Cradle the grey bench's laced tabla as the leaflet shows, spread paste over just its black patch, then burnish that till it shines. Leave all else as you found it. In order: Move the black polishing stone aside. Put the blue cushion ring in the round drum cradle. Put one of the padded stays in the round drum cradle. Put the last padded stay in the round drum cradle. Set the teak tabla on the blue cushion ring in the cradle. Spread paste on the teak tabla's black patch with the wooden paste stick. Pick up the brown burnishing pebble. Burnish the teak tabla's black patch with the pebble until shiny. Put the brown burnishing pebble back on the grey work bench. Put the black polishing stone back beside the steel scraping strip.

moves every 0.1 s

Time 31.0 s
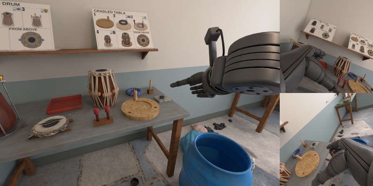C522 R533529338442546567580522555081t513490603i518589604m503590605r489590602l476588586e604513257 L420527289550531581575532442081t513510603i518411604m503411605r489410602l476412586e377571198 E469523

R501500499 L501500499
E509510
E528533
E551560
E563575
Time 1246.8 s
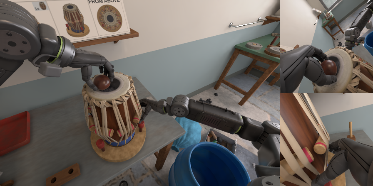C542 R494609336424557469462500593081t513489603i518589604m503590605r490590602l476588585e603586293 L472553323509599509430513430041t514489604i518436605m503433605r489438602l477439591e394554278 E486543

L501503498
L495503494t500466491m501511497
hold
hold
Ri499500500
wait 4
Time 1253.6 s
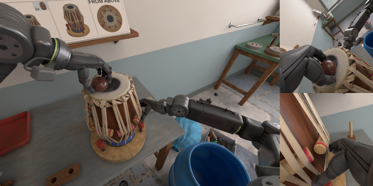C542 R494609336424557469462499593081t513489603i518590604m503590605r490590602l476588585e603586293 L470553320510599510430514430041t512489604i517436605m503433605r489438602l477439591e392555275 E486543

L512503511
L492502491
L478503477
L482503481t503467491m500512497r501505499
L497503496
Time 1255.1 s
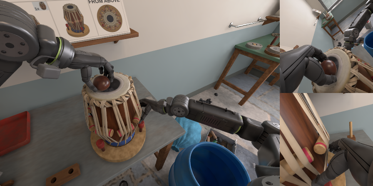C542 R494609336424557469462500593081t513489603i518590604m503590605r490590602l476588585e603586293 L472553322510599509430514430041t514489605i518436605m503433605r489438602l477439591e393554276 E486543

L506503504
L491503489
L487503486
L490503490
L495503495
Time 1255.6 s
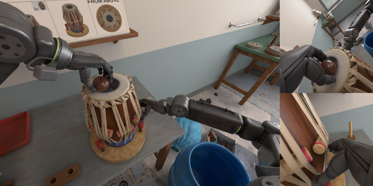C542 R494609336424557469462499592081t513489603i518589604m503590605r490590602l476588585e603586293 L471553320510599510430514430041t512488605i518436605m503433605r489437602l477439591e392554276 E486543

hold
hold
Le497496497
hold
hold
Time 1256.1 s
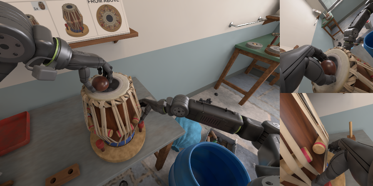C542 R494609336424557469462499592081t513489603i518589604m503590605r490590602l476588585e603586293 L471553320510599510430514430041t512488605i518436605m503433605r489437602l477439591e391553275 E486543

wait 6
L499502498
L498500498t501475494i499514497m501510498r501504499e498498499
Lt500491499i500505499m500503499r500501500e499496498
Lt500501500i500499500m500499500r500499500l500499500
Lt500501500i500499500m500499500r500499500l500498500
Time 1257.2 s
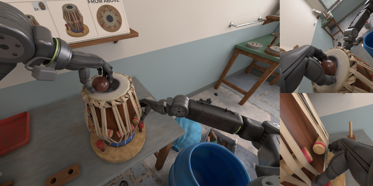C542 R494609336424557469462499592081t513489603i518589604m503590605r490590602l476588585e603586292 L470553319510599510430514430044t512490605i518434605m503431605r489436602l477439591e391552274 E486543

Lt500502500i500499500m500499500r500498500l500497500
Lt500502500i500498500m500498500r500498500l500497500
Lt500506499i500495500m500495500r500493500l500493500
L500500499t500506500i499492500m500492500r500491500l500488500
Lt500504500i499494500m500495500r501493500l500490500
Lt500501500i499498500m500499500
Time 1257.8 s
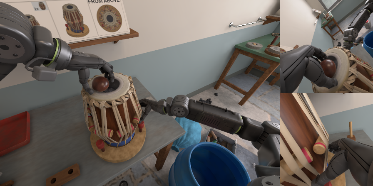C542 R494609336424557469462499592081t513489603i518589604m503590605r490590602l476588585e603586292 L470553319510599509430514430057t512495604i518427605m503424605r489428602l477428592e391552274 E486543

Lt500499500m500503500
Li500501500
hold
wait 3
L499498499e498497498
L498497500e497495497
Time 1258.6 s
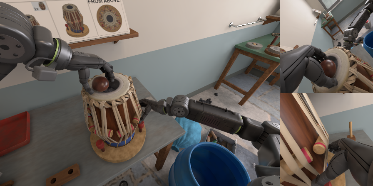C542 R494609336424557469462499592081t513489603i518589604m503590605r490590602l476588585e603586292 L471553319510599509430514430056t512495604i517427605m503426605r490426602l477425592e391552274 E486543

L498497500501499500500e496494496
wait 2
L500500499500500500500
hold
Lt500495500i500505500m500505500r500505500l500506500
hold
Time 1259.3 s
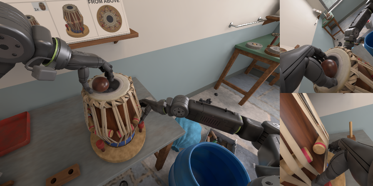C542 R494609336424557469462499592081t513489603i518589604m503590605r490590602l476588585e603586292 L470553320510599510430514430054t512494604i517428605m503427605r490427602l477426592e390551273 E486543

Lt500495500i500505500m500505500
Lt500495500i500505500m500505500r500505500l500505500
Lt500495500i500505500m500501500r500505500l500505500
Lt500499500i500501500r500506500l500504500
Lt501487498i500505499m500503499
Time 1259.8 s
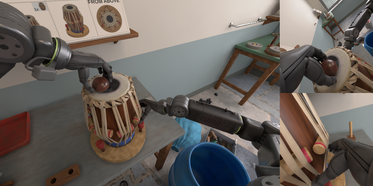C542 R494609336424557469462499592081t513489603i518589604m503590605r490590602l476588585e603586292 L470553320510599510430514430046t512490604i517433605m503431605r490434602l477435592e390551273 E486543

Lt502475495i500512498m500507498
Lt503466491i500517497m501510498
Lt502468491r500505499
Lt502468491i499519497m501512498r500506499l500502500
Li499520496m500513497
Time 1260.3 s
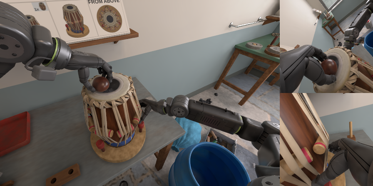C542 R494609336424557469462499593081t513489603i518589604m503590605r490590602l476588585e603586292 L470553320510599510430514430042t513487604i518433605m503431605r490437602l477436592e390551273 E486543

hold
Lt502467490i499519496
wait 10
Lt501467490m501512498r501505499
L499501498
L499502498
hold
L504503503
L516502514
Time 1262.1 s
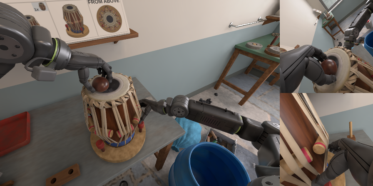C542 R494609336424557469462499592081t513489603i518589604m503590605r490590602l476588585e603586293 L470553320510599510430514430042t513488604i518434605m503432605r490438602l477438592e390551273 E486543

L519502516
L503502501
L484502483
L474502473500500499500
hold
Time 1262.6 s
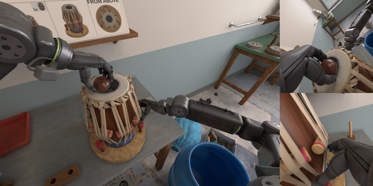C542 R494610336424557469462499592081t513489603i518589604m503590605r490590602l476588585e602586292 L470553319510599510430514430042t513488604i518434605m503432606r490438602l477438592e389551272 E486543

L502502502
L519502519
L522502521
L509502508
L488502487
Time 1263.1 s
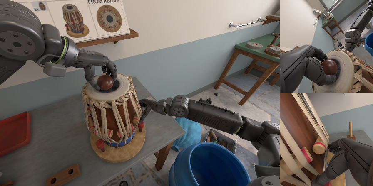C542 R494610336424557469462500593081t513489603i518589604m503590605r490590602l476588585e603586292 L473553322510599510430514430042t513488604i518434605m503432606r490438602l477438592e393551276 E486543

L478502477t500467490
L484502483
L500502500
L519502519
L524503523
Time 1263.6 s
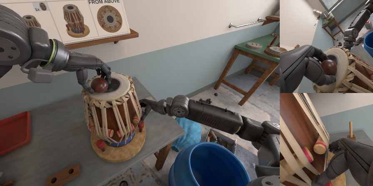C542 R494609336424557469462499593081t513489603i518589604m503590605r490590602l476588585e603586293 L470553319511599510430515430042t512488604i518434605m503432606r490438602l477438592e391552274 E486543

L510502509
L490502488
L473502473
L474502474
L494502495
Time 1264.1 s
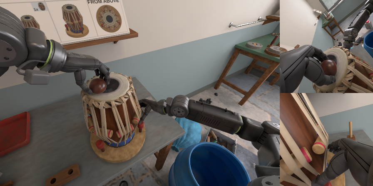C542 R494609336424557469462499592081t513489603i518589604m503590605r490590602l476588585e603586292 L468553317511599510430515430042t511488604i518435605m503432606r490437602l477438592e388552270 E486543

L517502516
L527502526t503467490
L520503518
L497502496
L481502480
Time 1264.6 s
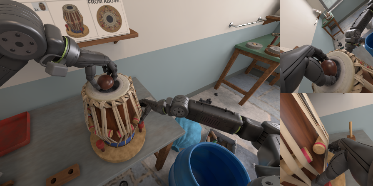C542 R494610336424557469462499593081t513489603i518589604m503590605r490590602l476588585e602586292 L473553322510599510430514430042t511488604i518435605m503432605r490438602l477438592e393551276 E486543

L479502478
L490502490
L511502510
L521502521t504467490
L516502515
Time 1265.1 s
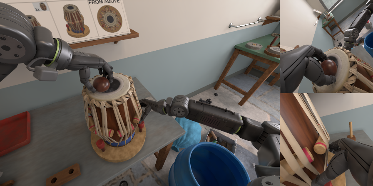C542 R494609336424557469462499593081t513489603i518589604m503590605r490590602l476588585e603586293 L472553321510599510430514430042t512488604i518435605m503432606r490438602l477438592e392552276 E486543

L500503498
L480502479
L476502475
L489502489
L505502505
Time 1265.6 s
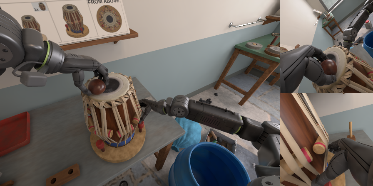C542 R494609336424557469462499592081t513489603i518589604m503590605r490590602l476588585e603586293 L468553317511599511430515430042t513488604i518434605m503432606r490438602l477438592e388553271 E486543

L511502510
hold
hold
hold
Lt500467490
hold
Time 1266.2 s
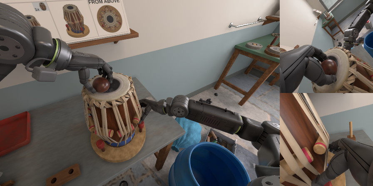C542 R494609336424557469462499593081t513489603i518589604m503590605r490590602l476588585e603586293 L471553319510599510430514430042t514488604i518434605m503432606r490438602l477438592e391552274 E486543

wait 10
Ri499499500
hold
L504503503
Ri500501500 L515502515
Ri501501500 L523503522
L510503508
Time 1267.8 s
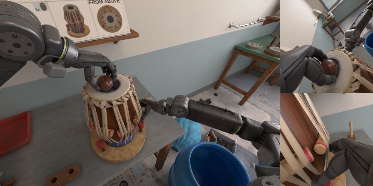C542 R494609336424557469462499593081t513489603i517590604m503590605r490590602l476588585e603586293 L474553323510599510430514430042t513488604i518435605m503433605r490438602l477438592e394552278 E486543

L489503487500500501500
L474502473
L474502474
L494502494
L515503515
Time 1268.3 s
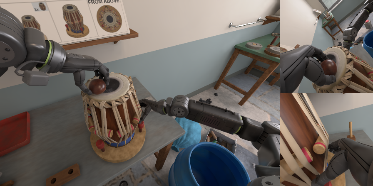C542 R494609336424557469462499592081t513489603i518590604m503590605r490590602l476588585e603586293 L469553317510599510430514430042t512488604i518435605m503432605r490438602l477438592e389553272 E486543

L523503523
hold
L496503495
L480502479
hold
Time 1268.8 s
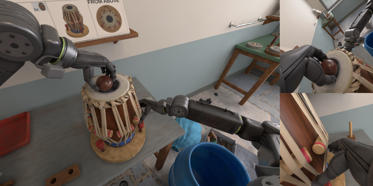C542 R494610336424557469462499592081t513489603i518589604m503590605r490590602l476588585e602586292 L471553320510599510430514430042t512488604i518434605m503432605r490438602l477438592e391552275 E486543

L493503492
L513503512
L523502523
L515503514
L497502496500500500500
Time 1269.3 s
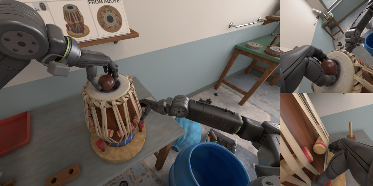C542 R494609336424557469462500593081t513489603i518590604m503590605r490590602l476588585e603586293 L474554323509599509430513430042t512488604i518435605m503432605r490438602l477438592e395552278 E486543

L477502476
L471502471
L488503488
L511503511
L527503526
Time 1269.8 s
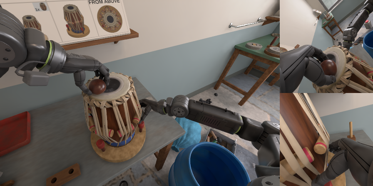C542 R494609336424557469462499593081t513489603i518590604m503590605r490590602l476588585e603586293 L469553317510599510430514430042t512488604i518435605m503432605r490438602l477438592e391553274 E486543

L526503524
L505502503
L483502483
L476503476
L483503483
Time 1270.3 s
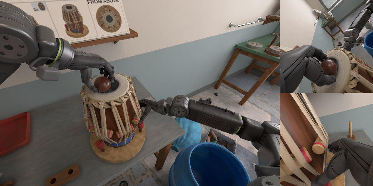C542 R494609336424557469462499592081t513489603i518589604m503590605r490590602l476588585e603586292 L470553319510599510430514430042t512488604i518435605m503432606r490438602l477438592e391553274 E486543

L504502503
L520502519
L519503518
L507503505
L486502485
